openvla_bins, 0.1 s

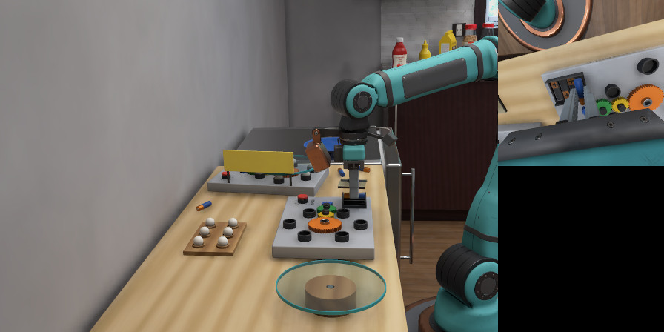R 250 61 1401, 6 96 28, -17 29 -94, 12. Camera 1392, -6 -96 -28

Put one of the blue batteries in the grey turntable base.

128 130 128 128 128 128 1
